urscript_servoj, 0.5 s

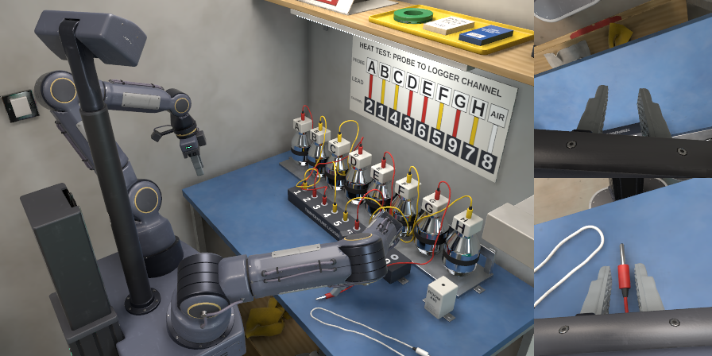R joints 27 72 43 70 -41 96 43, 441 -180 35, -65 16 -74, 25 97 0, 25. L joints 13 -18 7 127 -14 60 -28, 288 271 262, 16 -8 -98, 44 90 0, 32. Torso joints 512. Base. Camera -215 -931 1030, 44 72 -54, 83 -55 -5
servoj([0.4682, 1.2633, 0.7439, 1.2269, -0.7221, 1.6797, 0.7425]) # right
rq_move(198) # right
servoj([0.2338, -0.3126, 0.1268, 2.2240, -0.2436, 1.0473, -0.4876]) # left
rq_move(182) # left
set_torso([0.512])
set_base([0.000, 0.000, 0.0000])

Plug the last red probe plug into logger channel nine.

servoj([0.4765, 1.3033, 0.7431, 1.2106, -0.7528, 1.6630, 0.7379]) # right
set_base([0.000, 0.000, -0.0001])
